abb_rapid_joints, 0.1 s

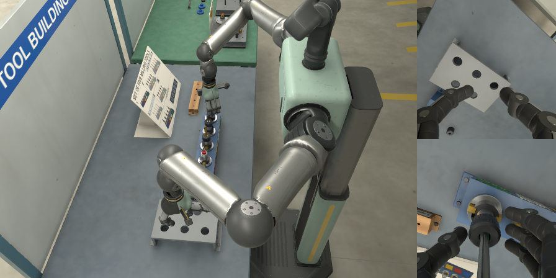R joints 83 65 -107 115 -70 -12 22, 418 -338 150, 0 1 -100, -43 90 0, 47, tips 0 -33 145, 23 31 147, 0 31 147, -23 30 146. L joints 121 63 -121 118 -80 9 -7, 453 350 316, 1 0 -100, 85 52 1, 32, tips 0 26 145, 23 -103 129, 0 -24 146, -23 -102 129. Torso joints 895. Base. Camera 259 891 1346, 9 -65 -75, -99 -9 -5
T_ROB_R: MoveAbsJ [83.2,65.4,-106.7,114.9,-69.6,-12.1,22.1], vmax, fine, tool0;
T_ROB_R: g_MoveTo 46.9;
T_ROB_R: Set_thumb [0.0,-33.2,144.6];
T_ROB_R: Set_index [23.0,30.7,146.5];
T_ROB_R: Set_middle [0.0,31.4,146.6];
T_ROB_R: Set_ring [-23.0,30.3,146.3];
T_ROB_L: MoveAbsJ [120.5,63.4,-121.5,117.7,-80.1,9.5,-7.0], vmax, fine, tool0;
T_ROB_L: g_MoveTo 31.8;
T_ROB_L: Set_thumb [0.0,25.9,145.0];
T_ROB_L: Set_index [23.0,-102.9,128.7];
T_ROB_L: Set_middle [0.0,-23.6,146.4];
T_ROB_L: Set_ring [-23.0,-102.2,129.4];
Set_torso [894.6];
Set_base [0.0,0.0,0.0];

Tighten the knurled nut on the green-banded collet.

T_ROB_R: MoveAbsJ [83.5,65.1,-107.3,114.9,-69.6,-12.2,-3.5], vmax, fine, tool0;
T_ROB_R: g_MoveTo 45.5;
T_ROB_R: Set_thumb [0.0,-32.2,144.6];
T_ROB_R: Set_index [23.0,30.0,146.1];
T_ROB_R: Set_middle [0.0,30.9,146.5];
T_ROB_R: Set_ring [-23.0,30.6,146.4];
T_ROB_L: g_MoveTo 32.3;
T_ROB_L: Set_thumb [0.0,25.8,145.0];
T_ROB_L: Set_index [23.0,-103.3,128.2];
T_ROB_L: Set_middle [0.0,-23.7,146.4];
Set_base [0.0,0.2,0.0];
